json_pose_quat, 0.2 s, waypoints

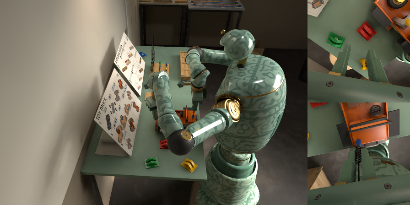R 263 150 195, 0 -1 -100, 43 -90 1, 11. L 380 326 229, 0 -1 -100, -58 -82 1, 31. Base. Camera 19 1031 1017, 36 -66 -66, -88 -48 0
{"right": {"position": [0.263, 0.150, 0.195], "rotation": [0.003, 0.976, 0.218, 0.001], "gripper": 0.011}, "left": {"position": [0.380, 0.326, 0.229], "rotation": [0.005, 0.953, -0.302, 0.000], "gripper": 0.031}, "base": [0.000, 0.000, 0.000]}

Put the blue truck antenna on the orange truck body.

{"right": {"position": [0.262, 0.150, 0.193], "gripper": 0.000}, "left": {"position": [0.380, 0.325, 0.229]}}
